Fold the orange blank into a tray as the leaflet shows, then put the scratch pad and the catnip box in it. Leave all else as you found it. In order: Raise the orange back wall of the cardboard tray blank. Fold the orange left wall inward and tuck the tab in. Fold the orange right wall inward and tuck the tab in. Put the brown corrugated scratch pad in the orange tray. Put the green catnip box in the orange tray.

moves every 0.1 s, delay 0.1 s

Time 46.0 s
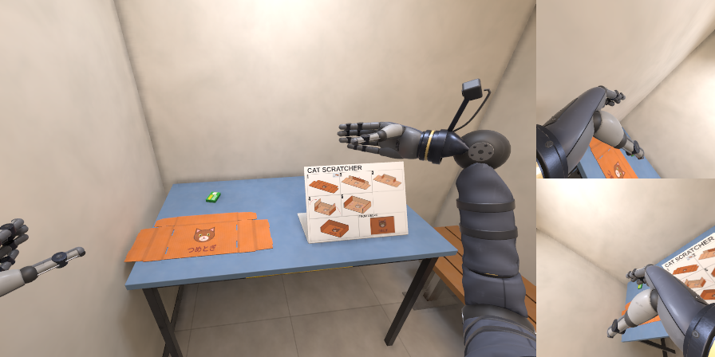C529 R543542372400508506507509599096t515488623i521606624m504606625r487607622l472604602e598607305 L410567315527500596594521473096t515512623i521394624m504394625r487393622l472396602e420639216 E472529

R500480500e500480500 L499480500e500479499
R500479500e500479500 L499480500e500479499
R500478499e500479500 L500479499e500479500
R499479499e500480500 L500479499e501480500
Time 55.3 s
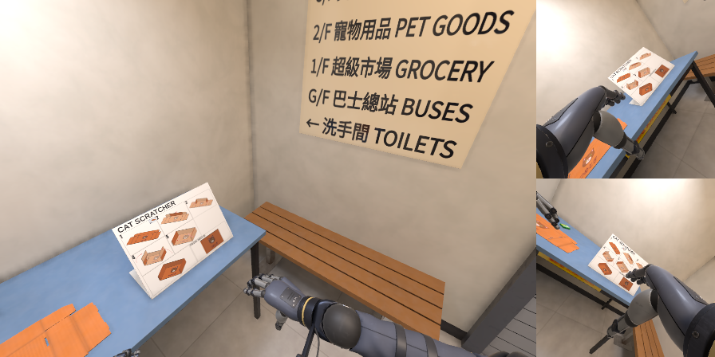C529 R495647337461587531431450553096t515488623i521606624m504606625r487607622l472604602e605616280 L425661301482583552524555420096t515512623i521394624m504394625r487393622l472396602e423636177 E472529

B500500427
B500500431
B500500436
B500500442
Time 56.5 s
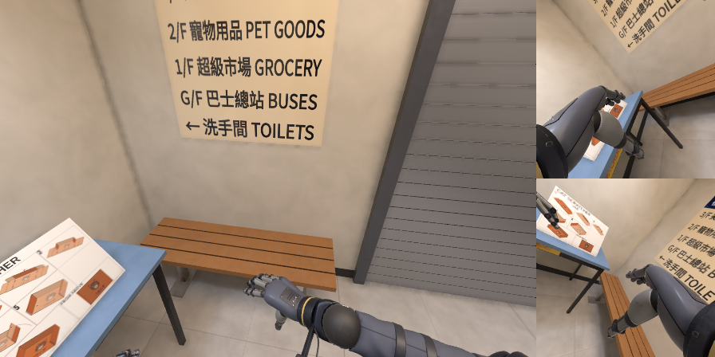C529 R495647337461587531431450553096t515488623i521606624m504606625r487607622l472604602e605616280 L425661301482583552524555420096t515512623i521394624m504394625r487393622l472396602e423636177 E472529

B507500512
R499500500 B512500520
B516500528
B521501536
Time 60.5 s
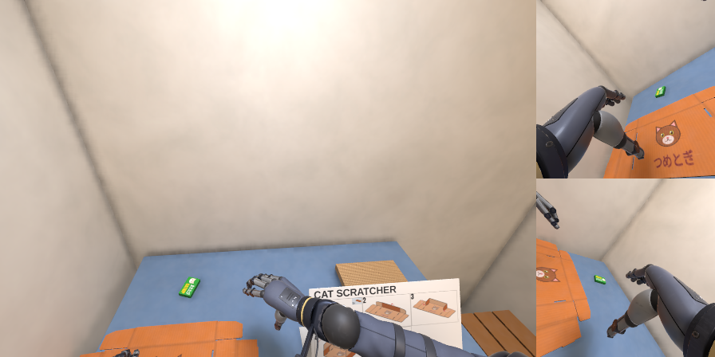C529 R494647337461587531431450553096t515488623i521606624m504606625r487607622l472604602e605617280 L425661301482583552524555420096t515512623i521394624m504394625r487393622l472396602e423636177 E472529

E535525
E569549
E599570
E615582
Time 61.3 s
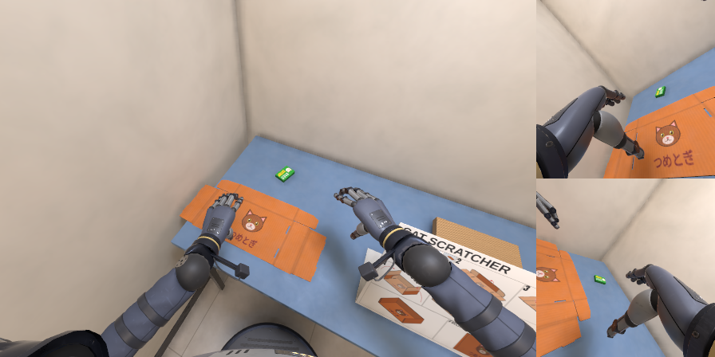C551 R552639327483587547469450581096t515488623i521606624m504606625r487607622l472604602e616609221 L473653332512583554479555419096t515512623i521394624m504394625r487393622l472396602e408628227 E504551

hold
hold
hold
hold
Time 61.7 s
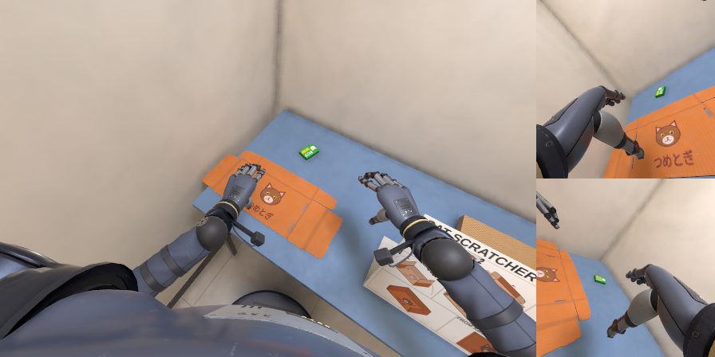C557 R565637319490587549481450585096t515488623i521606624m504606625r487607622l472604602e614607205 L488651336519583552467555423096t515512623i521394624m504394625r487393622l472396602e408626241 E512557

hold
R502502509499500500500t500504501i500496501m500496500r500496500l500497502 L510504503499501501500t500496501i500504501m500504500r500504500l500503502
R504505519498500500500t500512501i500488501m500488500r500488500l500491505 L521508506498503502500t500489501i500512501m500512500r500512500l500509505
R507508530496500499500t500511501i500487501m500488500r500488500 L532514510496506504500i500513501m500512500r500512500
R508510537495501499500t500513500i500488500m500488500r500488500l501491504 L539518513495508506500i500507500m500505500r500506500
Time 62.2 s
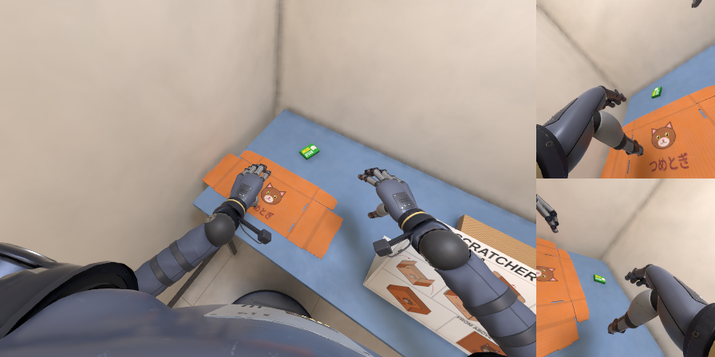C557 R567638325491588547481452586087t515496624i521597626m504599625r488599622l472599605e614607209 L494653338519585549464553423087t515505624i521403626m504402625r488401622l472401605e411627245 E512557

R508512542493501499500t500512500i500489500m500488500r500488500l501490503 L537522515494510508500t500488501i500504500m500502500r500505500l501504502
R506514543492501499500t500512500i500489500m500488500r500488500l501490502 L530523515494512509500t500496500m500503500l501502501
R505516542490501498500t500513500i500489500m500488500r500488500l500488501 L515521513494513510500t500486501i500506501m500504500l500502501
R502518540488501497500t500511500i500489500m500488500r500488500l500488500 L502518511494513511500t501473498i500515500m500509500
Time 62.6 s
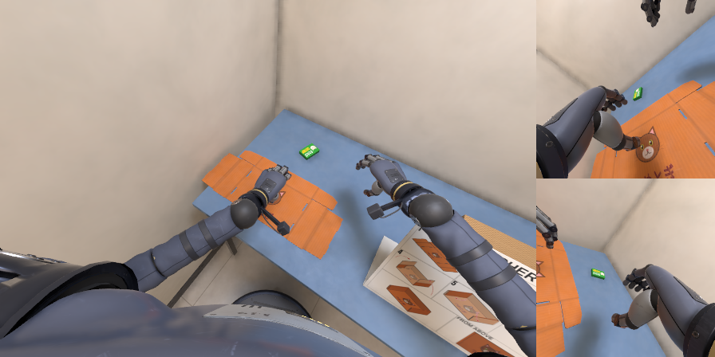C557 R569644342493593537481462591058t515510624i521583626m504584625r488584622l473586609e614609228 L509663343515591539446541426072t515495625i521409626m504407625r488408622l473407608e419629262 E512557

R498519534486501497500t500510500i500489500m500488500r500488500l500488500 L492516511495513511500t500503500i500499500m500502500
R493519526485501497500t500508500i500494500m500495500r500495500l500495500 L488514510496513511500
R488517519485502497500t500502500i500496500m500496500r500496500l500497500 L486512510496513511500
R484514515485502498500t500503500m500498500 L485511509497513511500
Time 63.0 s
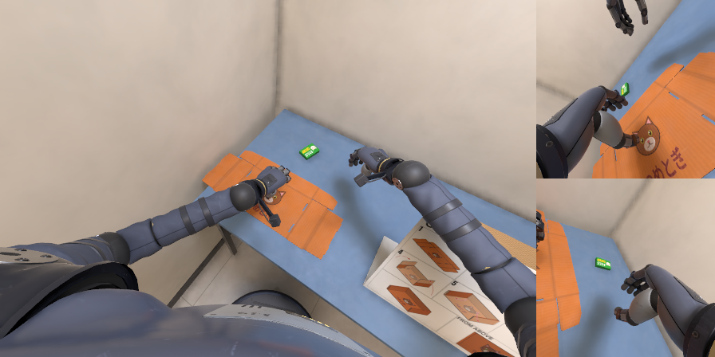C557 R568653355498599516481484597035t515522624i521571626m504572625r488572622l473574609e610610248 L505670347506595531427525436068t515493625i521411626m504410625r488408622l472407608e414623278 E512557

R481512514485502498500t500506499i500494499m500496499 L484512509497513511500
R480511514485501497500t500502500i500499500m500499500l500499500 L483514509498513511500
R478512514485501497500i500501500 L484516508499512510500
R477513513485502498500 L486519507499510509500
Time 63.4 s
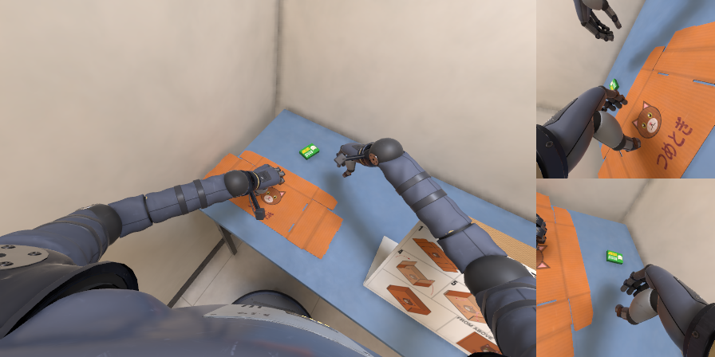C557 R560659360501600493483507598028t515525624i521568625m504569625r488570622l473573609e600610265 L498676351495596528413510451072t515497625i521409626m504410625r488408622l472407608e410614290 E512557

R476514513485502498500 L491520504500507505500
R477516513486501498500 L496520502500503502500
R478521512487501498500 L499520499
R480528509488501498500 L500519499
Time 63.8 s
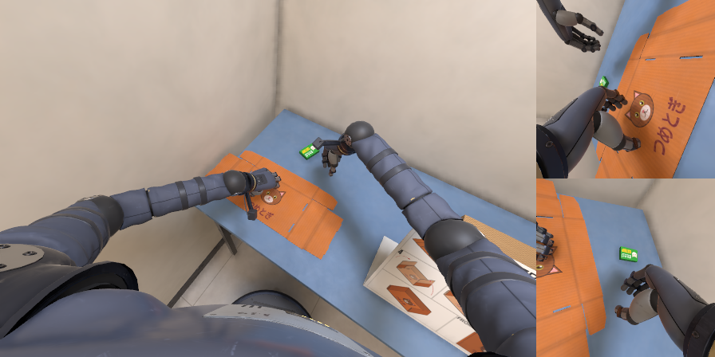C557 R550666365504596471486529595031t515524624i521570625m504570625r488570622l473573609e585607280 L494685353491596528409503459072t515497625i521409626m504410625r488408622l472407608e410611294 E512557

R488534505493501498500 L501518499
R496536502 L501516500
R501530499 L501509499
R502521500 L498506499t501498500
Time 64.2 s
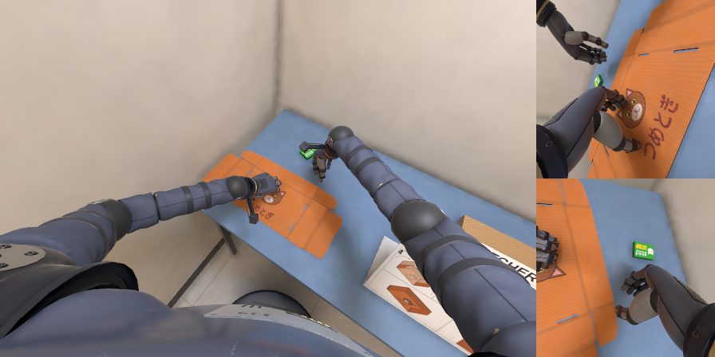C557 R546680366505593462488538592031t515524624i521570625m504570625r488570622l473573609e570604289 L495691353491596528409503459075t513499624i521409626m504410625r488408622l472407608e414614294 E512557

R501512501
Lt503488501i500505500m500503500
Lt503478500i500510500m500506500
Lt503476499i500511500
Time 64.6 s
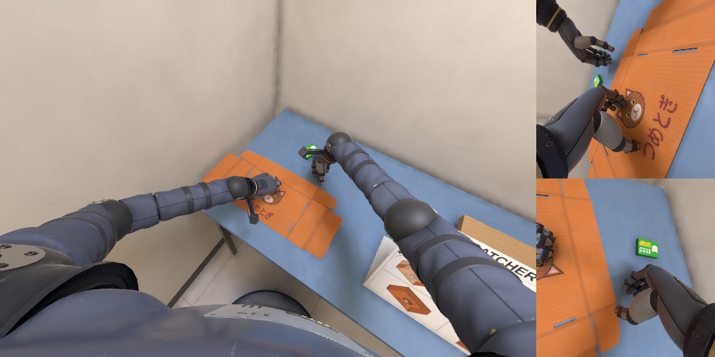C557 R546684366505593463488537592031t515524624i521570625m504570625r488570622l473573609e567604289 L495691353491596528409503458073t513498624i520410626m504411625r488408622l472407608e414614294 E512557

Lt503481500i500508500m500502500
Lt503494500i500502500m500499500
R500502502 Lt503504501i501499500m500497500
R500502502 Lt503506500i501497500m500497500
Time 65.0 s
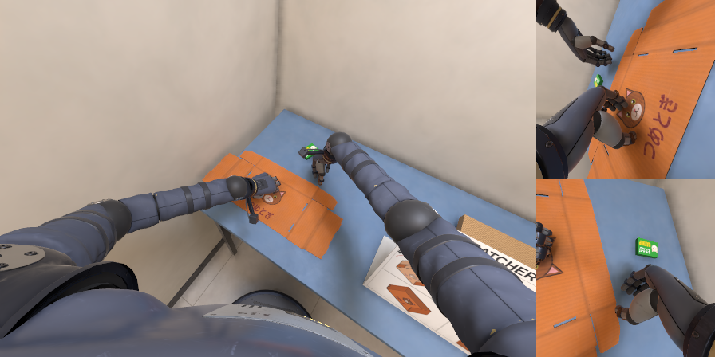C557 R546684366505593463488537592031t515524624i521570625m504570625r488570622l473573609e567604289 L495691353491596528409503459053t512483624i520416626m504415625r488408622l472407608e414614294 E512557

Lt503508500i501496500m500497500
L498506500t503509500
Lt502509501i500496500
Lt503509501i500497500m500499500
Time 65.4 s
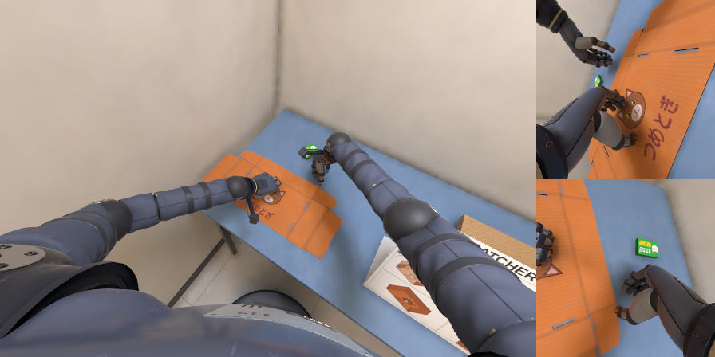C557 R546684367505593463488537592031t515524624i521570625m504570625r488570622l473573609e566603290 L495691353491596528409504459058t512486624i521413626m504411625r488408622l472407608e414614294 E512557

R499505501500501500500 L497507499t503509501
R497515502499503501500 L496510499t503510500m500501500r500502500l501502501
R496518502 L495513499t504513500i500498500m500499500r500501500l501500500
R496513500500501500500 L494516500t505514500
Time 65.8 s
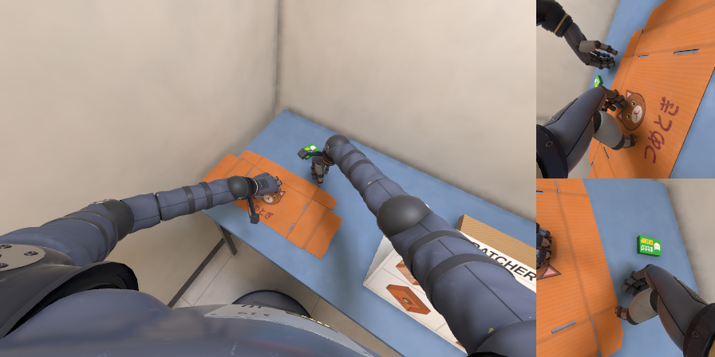C557 R545687367504593463489538592031t515524624i521570625m504570625r488570622l473573609e562602291 L496691353491595528409503459062t511488624i521411626m504411625r488409622l472407608e414614294 E512557

R497507498e503502498 L493517499t507515500r500499500l500499500
R496504496e511506495 L492517499t508515499i500498499
R495503494e513509492 Lt509517499
R493503493e512511490 Lt510517499i501498500
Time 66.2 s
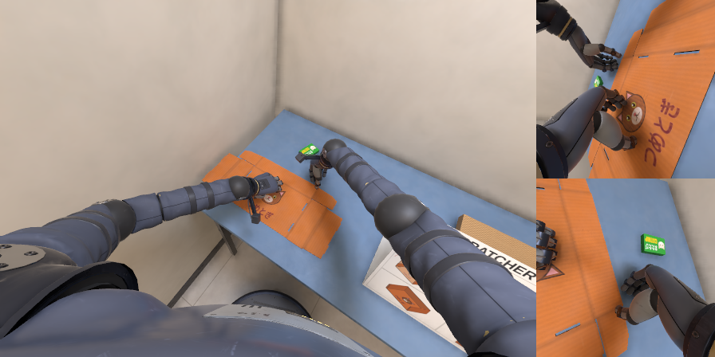C557 R544690366504593463490537592030t515524624i521569625m504570625r488570622l473573609e561602292 L496691354491595529409504459066t510491624i520411625m504410625r488409622l473407608e415614295 E512557

R492503492 Lt511518499i501498500
R491503490 Lt512518499
R492503491 Lt513517498i501497500
R495502495 Lt514514498
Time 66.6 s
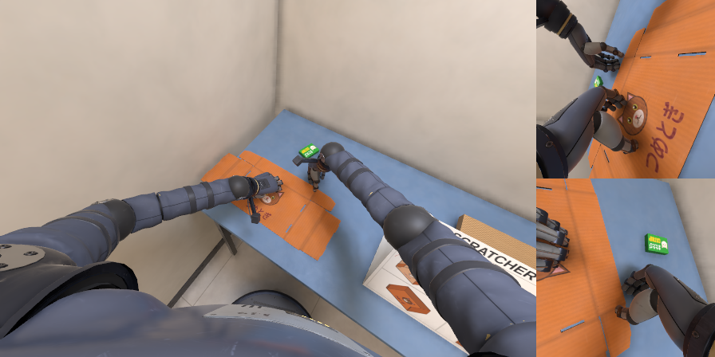C557 R541689362504593464491536593031t515524624i520571625m504570625r488570622l473573609e566606288 L496691354491595529409504459073t510499624i521411625m504410625r488409622l473407608e415614295 E512557

R496502498i502498500 Lt515511499
Lt515507499
Ri502496500 Lt515505499i501496500
Ri502496500 Lt515503499
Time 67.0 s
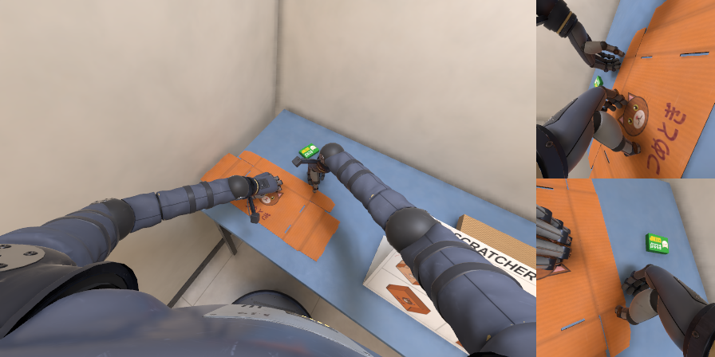C557 R541689362504593464491537593032t515524624i520572626m504570625r488570622l473573609e567607287 L496691354491595529409504460079t512504624i521411625m504410625r488409622l473407608e414614295 E512557

Ri502495500 Lt516501500i501496501
R495502497i502495499 Lt516500500
R492501493 Lt516498500i500496500
R490499492i502493499 Lt516497500
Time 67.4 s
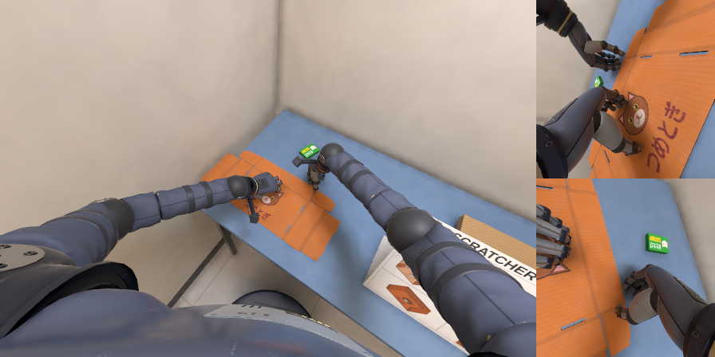C557 R542689361504593464491537593033t515524624i521574626m504570625r488570622l473573609e568607287 L496691354492595529408504460078t513502623i522409626m504410625r488409622l473407608e414614295 E512557

R490498494i502490498 Lt516497500
R492497496i502488498 Lt516495500
R492496497i502485497 Lt516494500i500499500
R491494497i502483497
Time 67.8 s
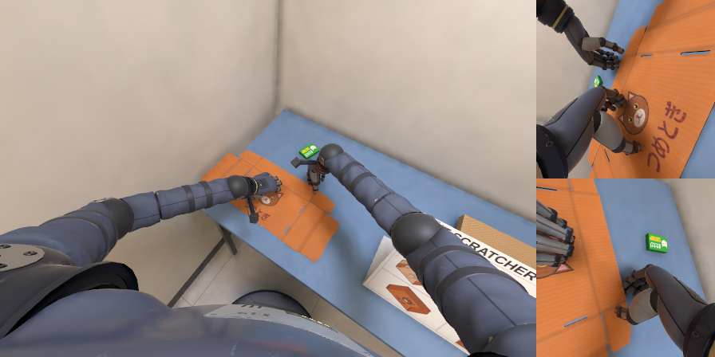C557 R541687359504593464492536593035t515524624i520578626m504570625r488570622l473573609e570608285 L495691354491595529408503460078t514502624i521407625m504410625r488409622l473407608e414614295 E512557

R491493496i502482497 Lt516493500
R490492494i502481496 Li500501500
R489491493 Lt517492500
R496492496501503500500i499504501 Lt517492500
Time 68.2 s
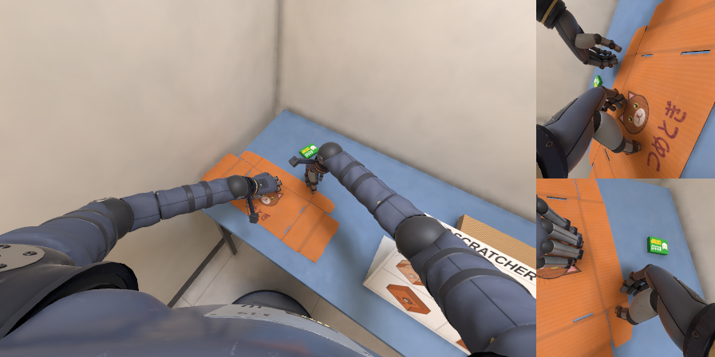C557 R538684357504593463491537592026t515524624i522561623m504570625r488570622l473573609e573609284 L495691354490595529408503460078t514501624i522406625m504410625r488409622l473407608e415614295 E512557

R496495497504509501500i499509503 Lt517492500i499504501
R495496494507512501500i499509502 Li499505501
R493496491508513500500 Lt517491500
R491496489507514499500 Lt517490500i499506501
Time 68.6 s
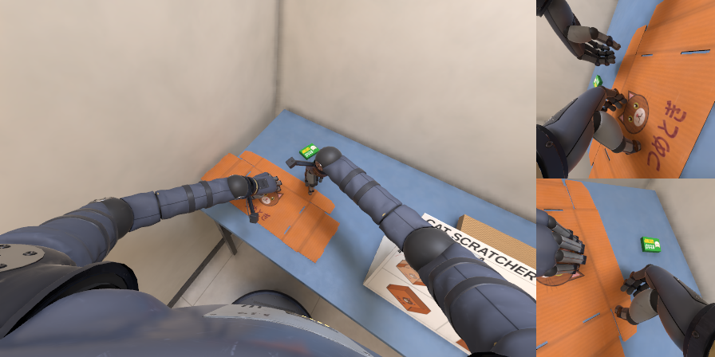C557 R536681355499595469501531595030t515524625i521568625m504570625r488570622l473573609e577612279 L495691354490595529408503460078t514501624i522406625m504410625r488409622l473407608e415614295 E512557

R489498488507515499500
R488500487508515498500 Lt517489501i499507501
R488502487508515498500 Lt517488500i499508500
R487504488508515498500e492511487
